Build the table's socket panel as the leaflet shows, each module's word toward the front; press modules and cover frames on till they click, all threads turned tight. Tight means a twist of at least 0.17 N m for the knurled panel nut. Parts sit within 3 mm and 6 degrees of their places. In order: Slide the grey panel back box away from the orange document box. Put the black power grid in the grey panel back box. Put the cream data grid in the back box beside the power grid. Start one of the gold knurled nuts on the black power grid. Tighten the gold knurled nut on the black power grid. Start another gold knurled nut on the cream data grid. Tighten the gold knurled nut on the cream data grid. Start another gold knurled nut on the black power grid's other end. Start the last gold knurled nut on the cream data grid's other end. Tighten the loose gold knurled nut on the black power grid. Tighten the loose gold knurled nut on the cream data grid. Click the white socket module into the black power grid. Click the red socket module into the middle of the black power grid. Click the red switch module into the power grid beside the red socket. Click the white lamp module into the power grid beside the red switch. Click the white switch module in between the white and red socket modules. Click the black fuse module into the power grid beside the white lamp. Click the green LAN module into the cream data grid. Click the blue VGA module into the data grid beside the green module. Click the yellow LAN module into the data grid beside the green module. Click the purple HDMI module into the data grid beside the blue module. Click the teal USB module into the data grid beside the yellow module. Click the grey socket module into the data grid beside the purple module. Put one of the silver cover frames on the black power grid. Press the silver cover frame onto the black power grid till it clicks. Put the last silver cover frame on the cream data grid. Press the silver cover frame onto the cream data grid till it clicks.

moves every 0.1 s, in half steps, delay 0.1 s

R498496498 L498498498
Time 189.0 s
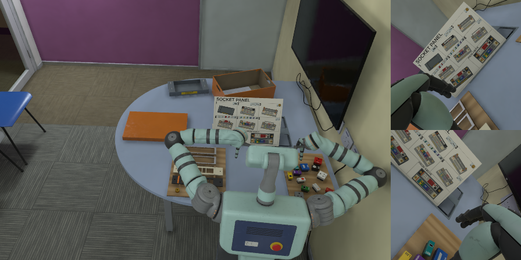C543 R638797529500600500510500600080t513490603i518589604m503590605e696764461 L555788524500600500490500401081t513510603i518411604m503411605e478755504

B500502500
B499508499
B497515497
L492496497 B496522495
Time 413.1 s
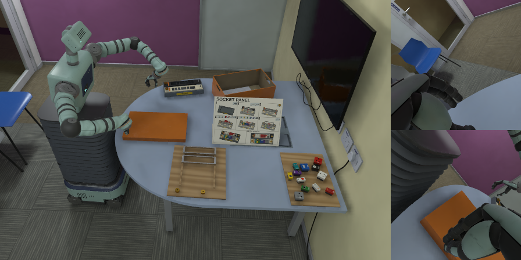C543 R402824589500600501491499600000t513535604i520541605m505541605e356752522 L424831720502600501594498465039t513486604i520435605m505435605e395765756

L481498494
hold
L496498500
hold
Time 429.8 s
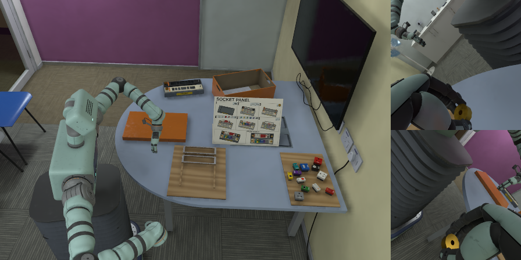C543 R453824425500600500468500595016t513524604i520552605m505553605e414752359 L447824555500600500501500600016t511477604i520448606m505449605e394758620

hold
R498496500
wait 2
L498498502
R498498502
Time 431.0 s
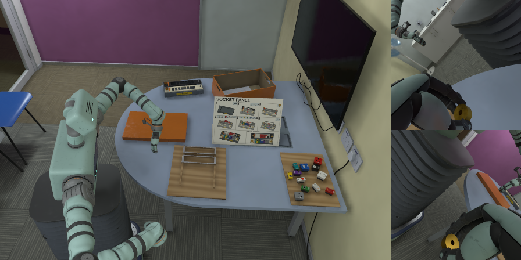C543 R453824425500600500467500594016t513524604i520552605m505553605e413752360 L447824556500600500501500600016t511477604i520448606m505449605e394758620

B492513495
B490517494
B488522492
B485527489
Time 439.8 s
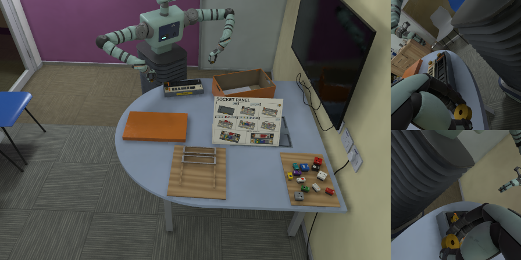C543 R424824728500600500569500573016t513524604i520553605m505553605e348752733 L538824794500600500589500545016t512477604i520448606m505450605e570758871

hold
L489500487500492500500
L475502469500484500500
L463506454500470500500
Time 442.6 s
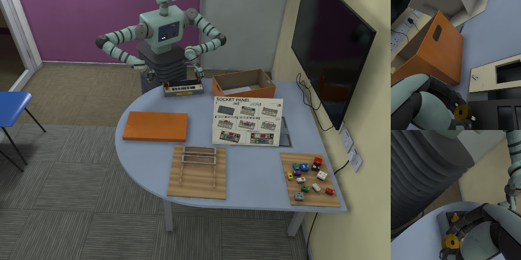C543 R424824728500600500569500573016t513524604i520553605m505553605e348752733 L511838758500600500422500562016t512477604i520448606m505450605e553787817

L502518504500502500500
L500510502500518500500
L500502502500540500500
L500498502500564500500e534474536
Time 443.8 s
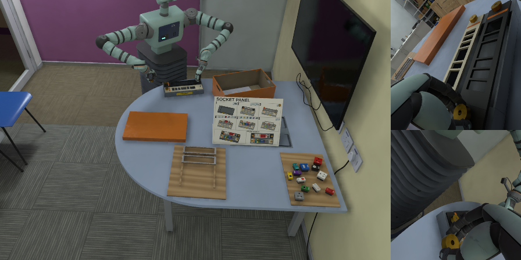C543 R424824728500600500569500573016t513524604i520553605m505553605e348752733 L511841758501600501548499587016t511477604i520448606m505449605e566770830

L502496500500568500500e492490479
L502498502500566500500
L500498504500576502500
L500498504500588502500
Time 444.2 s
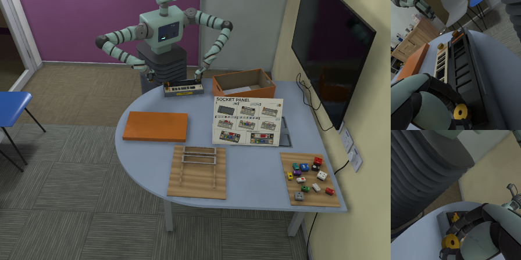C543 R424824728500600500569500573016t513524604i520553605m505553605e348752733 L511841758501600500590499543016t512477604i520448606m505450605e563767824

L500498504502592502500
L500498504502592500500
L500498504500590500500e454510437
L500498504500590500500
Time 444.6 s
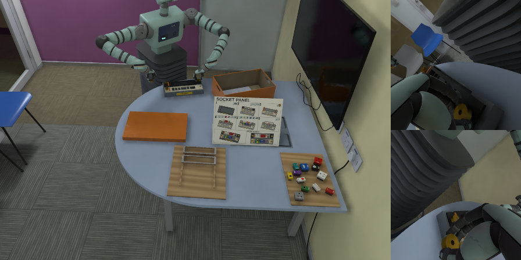C543 R424824728500600500569500573016t513524604i520553605m505553605e348751733 L510841758500600500599500483016t512477604i520448606m505450605e558773817

L499498506500590498500
L499498506500590498500
L500498504500590498500
L502498504498590498500e449492452
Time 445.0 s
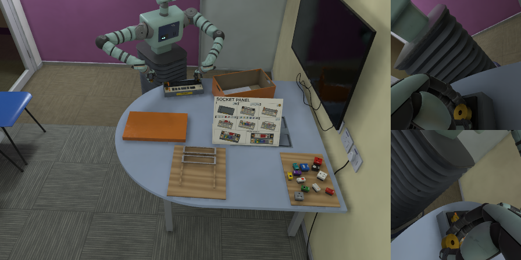C543 R424824728500600500568500573016t513524604i520553605m505553605e348752733 L510841758499600500565501424016t512477604i520448606m505450605e547774804

L501498506498592498500
L502498504500592498500
L502498504500590498500
L502496504498590498500e478492482
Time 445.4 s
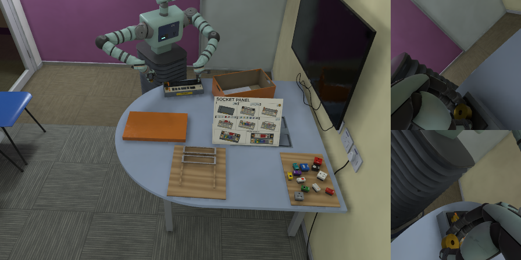C543 R424824728500600500569500573016t513524604i520553605m505553605e348752733 L510841758499600500501500400016t512477604i520448606m505450605e538773796

L502498502498590498500
L502498502500590500500
L502498502500588500500
L502498502500584500500
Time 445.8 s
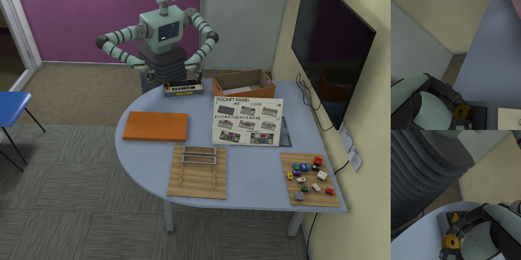C543 R424824728500600500568500573016t513524604i520553605m505553605e348752733 L511841759500600500431500428016t512477604i520448606m505450605e536773795

L502498502500568500500e513512511
L500498502498548500500
L500496502498524500500
hold
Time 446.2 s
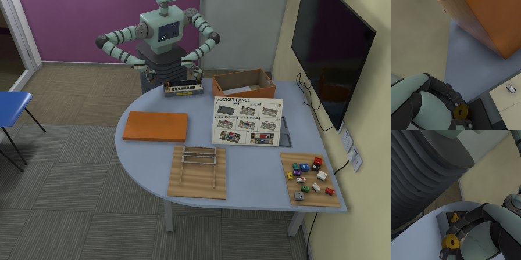C543 R424824728500600500569500573016t513524604i520553605m505553605e348752733 L511841759500600500409500459016t513477604i520448606m505450605e539775797

L500498502500500500500
hold
Lt501486496i498510497m500505498
L500496502500498500500t500496499i499503499m500501499
L500494502500496500500t500501500i500499500m500499500
L500496502500494500500t500501500i500499500m500499500
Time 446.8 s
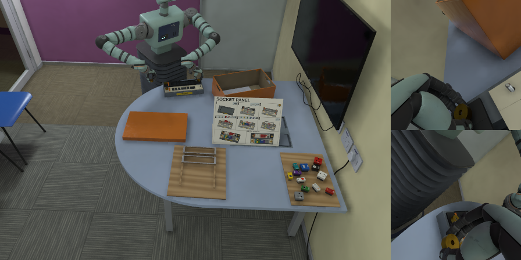C543 R424824728500600500569500573016t513524604i520553605m505553605e348752733 L511841759500600500409500459017t512478604i520447606m505449605e539775797

L500496502500488500500t500502500i500498500m500498500
L500496502500470500500t500502500i500498500m500498500
L500498502500450500500t500506500i500493500m500492500
L498498502500426500500t501508500i500490500m500489500
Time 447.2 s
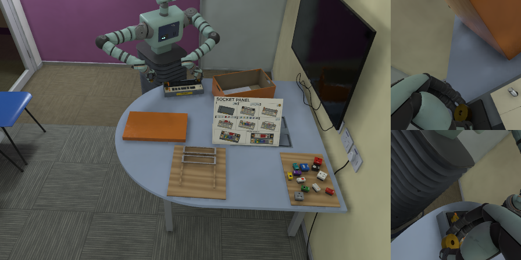C543 R424824728500600500569500573016t513524604i520553605m505553605e348752733 L511841759500600500415500448022t512480605i520445606m505447605e538773796

L498496504500406500500t501506500i500492499
L500496502498398500500t500502500i500496499m501495500
L500496502498396500500
L500496502500396502500t500499500
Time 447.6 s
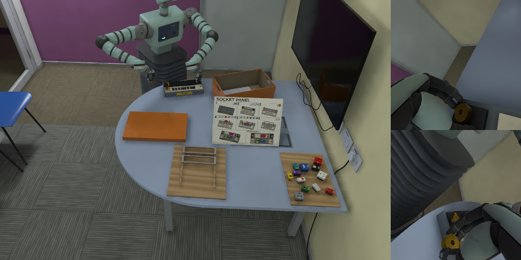C543 R424824728500600500569500573016t513524604i520553605m505553605e348752733 L510841758501600500475500403038t513486605i520436605m505436606e536769794

L500496502500396502500
L502498502500396502500
L502498504500396502500
L500496504500396500500
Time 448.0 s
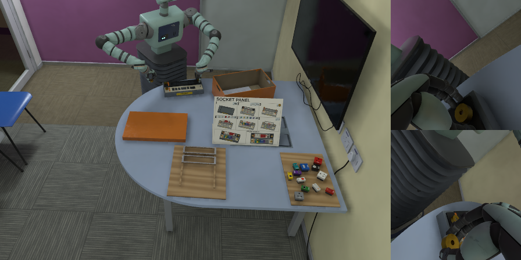C543 R424824728500600500569500573016t513524604i520553605m505553605e348752733 L510841758500600500552500414037t513486605i520436605m506436606e545770801

L502498502500396500500
Rt501520493i498491498 L502498502498396502500e558496564
L502498502498396502500
L502498504498396502500
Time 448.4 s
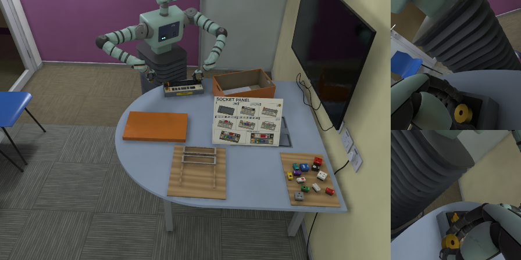C543 R424824728500600500569500573016t513524604i520553605m505553605e348751733 L510841758501600501595499468037t513486605i520436605m506436606e554770810

L502498504498396502500e540470556
L502498504498396500500
L500496502498404500500
L500494502496428502500
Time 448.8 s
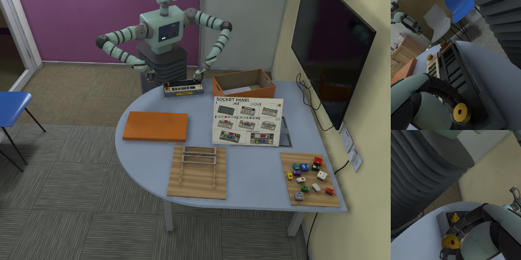C543 R424824728500600500569500573016t513524604i520553606m505554605e348752733 L511842758501600501589498546037t513486605i520436605m506436606e563762821

L497494508498454502500e482438476
L493496509502464502500e507508513
L497498506500462502500e524556539
L502498504498460500500
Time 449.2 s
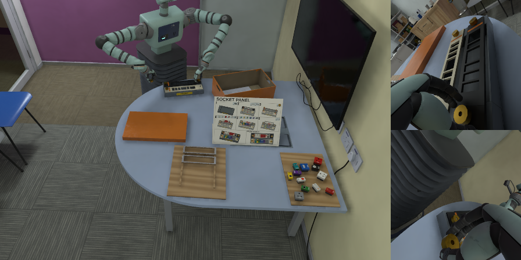C543 R424824728500600500568500573016t513524604i520553606m505554605e348752733 L510841758500600501562499579037t513486605i520436605m506436606e561751820

L502498504500444498500
L502498502500418498500
L502498500498400500500
L500496500498394500500t500499500m500501500e478566478
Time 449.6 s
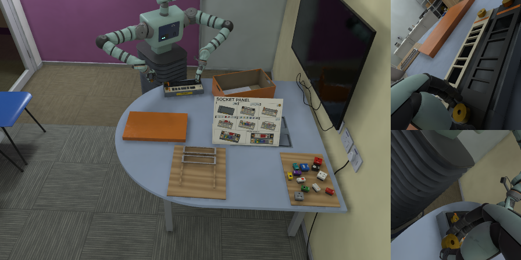C543 R425824728500600500569500573016t513524604i520553606m505554605e348752733 L511841758500600502521498598037t513486605i520436605m506436606e565767827

L498496502498394498500t500495500i500505500m500506500
L498498504498394498500e454544439
L497498506500410498500t500495500i500505500m500506500
L498496504500432498500t500495500i500505500m500506500
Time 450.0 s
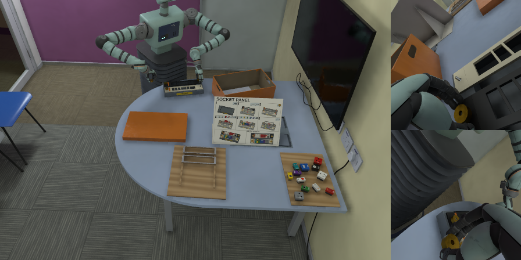C543 R424824728500600500569500573016t513524604i520553606m505554605e348752733 L511841758499600500438499578029t513482605i520440605m506441606e556781817

L498498504502458498500t500496500i500504500m500506500
L500498504502486498500t500495500i500505500m500506500
L500498504500502498500t500498500i500505500m500501499
L500498504500506498500t500500499i500505500
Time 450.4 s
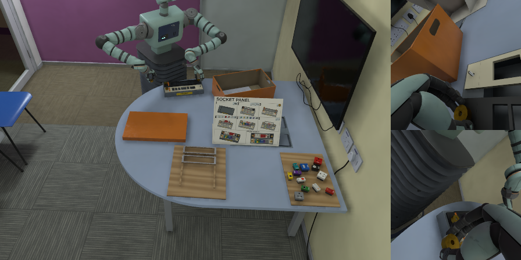C543 R424824728500600500569500573016t513524604i520553606m505554605e348752733 L511841758499600500420500560021t513478605i520444605m506446606e553782814

L500500504502516500500t500498499i499500500m500503499
L500498502500532500500t500490498i499503499m499507498
L500498502500554500500t501484496i499506498m499509497
L500498504500576500500t501479494i499509497m499510496e537476546
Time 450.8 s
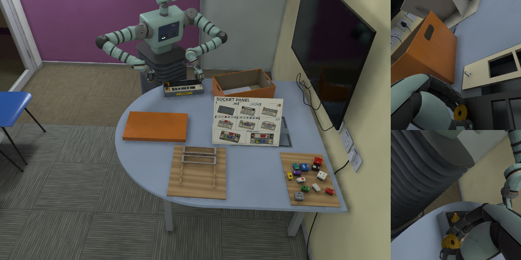C543 R424824728500600500569500573016t513524604i520553606m505554605e348752733 L511841758500600500429500570019t513478604i520446605m506447605e555781816

L500498502500588502500m500510496
L500498502500592502500
L500496502498592502500e529450535
L500498502500592502500
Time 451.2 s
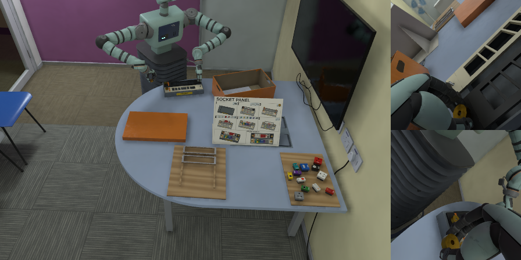C543 R424824728500600500569500573016t513524604i520553606m505554605e348752733 L511841758500600501483499599016t514476605i520448605m505447605e563775826

L500498502500590502500
L496498504500586502500
L495498506502576502500e467390432
L502496500500554502500e462408438
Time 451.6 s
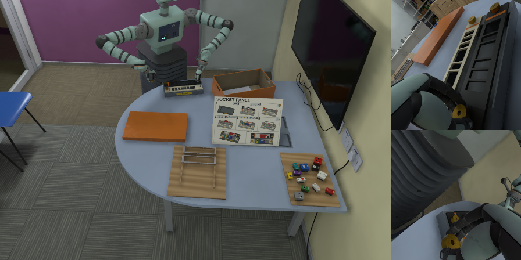C543 R424824728500600500569500573016t513524604i520553606m505554605e348752733 L510841758500600501549499587016t513476604i520448605m505447605e565760825

L504496496498538500500
L500496498498536498500
L500496500500536500500t497481493i498506498
L502498500500546502500
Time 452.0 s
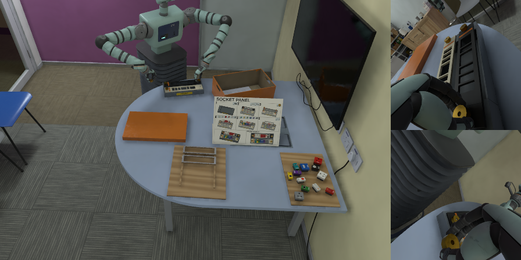C543 R424824729500600500568500573016t513524604i520553606m505554605e348752733 L510841758501600500576499565016t515476605i520449605m506448605e562753820

L500496500500568502500
L498496502500586500500e482554476
L498496502500592500500
L498496500500592500500
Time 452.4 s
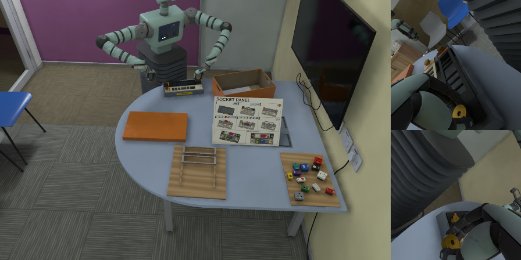C543 R424824728500600500569500573016t513524604i520553606m505554605e348752733 L511841758500600500599500513016t515476604i520448605m505447605e560768818

L498496500500592500500t496482494e454516439
Ri499490496 L496496502500592500500
L496496502500592500500
L496496502500592500500
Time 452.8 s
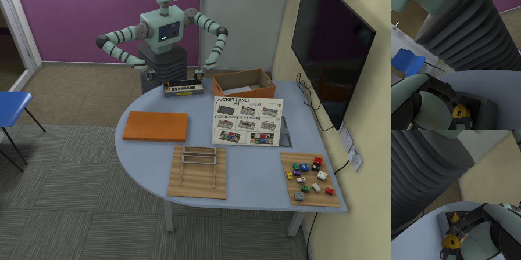C543 R425824728500600500569500573016t513524604i520553606m505554605e348752733 L511841758500600500589500454016t515476604i520448605m505447605e553770808

L496496502500592498500e441496446
L496496504500592498500t495481493
L496496504500594498500
L496496504500594498500
